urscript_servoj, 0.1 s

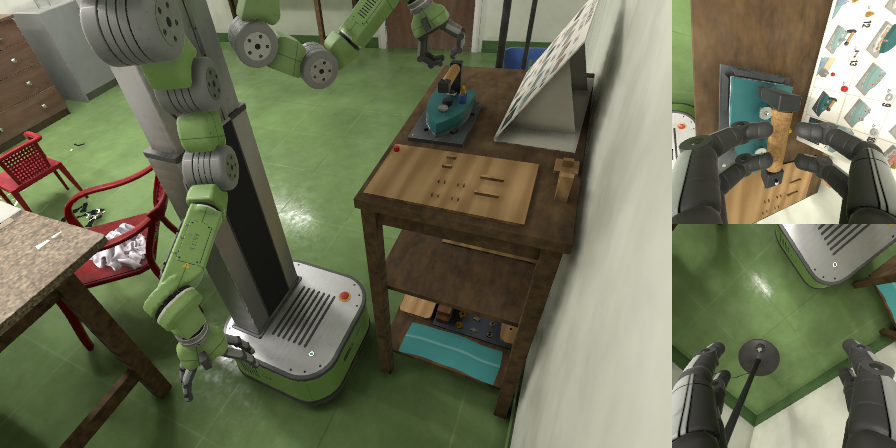R joints 68 -33 35 81 149 100 28, 175 -429 690, 0 0 -100, 60 80 0, 126, tips 18 -74 147, 18 74 147, -18 74 147, -18 -74 147. L joints 49 -31 74 86 149 136 -81, 406 444 1022, 47 5 -88, 87 15 47, 21, tips 19 18 131, 18 -19 130, -18 -19 130, -18 19 130. Torso joints 734. Base. Camera 692 -651 1483, -42 61 -67, 88 45 -14
servoj([1.1826, -0.5746, 0.6150, 1.4138, 2.6016, 1.7513, 0.4961]) # right
rq_move(0) # right
set_thumb([0.018, -0.074, 0.147]) # right
set_index([0.018, 0.074, 0.147]) # right
set_middle([-0.018, 0.074, 0.147]) # right
set_ring([-0.018, -0.074, 0.147]) # right
servoj([0.8482, -0.5398, 1.2905, 1.5088, 2.5938, 2.3763, -1.4115]) # left
rq_move(213) # left
set_thumb([0.019, 0.018, 0.131]) # left
set_index([0.018, -0.019, 0.130]) # left
set_middle([-0.018, -0.019, 0.130]) # left
set_ring([-0.018, 0.019, 0.130]) # left
set_torso([0.734])
set_base([0.000, 0.000, 0.0000])

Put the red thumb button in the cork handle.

servoj([0.7203, -0.5045, 1.3424, 1.4792, 2.3696, 2.4749, -1.1096]) # left
rq_move(217) # left
set_thumb([0.019, 0.019, 0.131]) # left
set_index([0.018, -0.018, 0.130]) # left
set_middle([-0.018, -0.018, 0.130]) # left
set_ring([-0.018, 0.018, 0.130]) # left
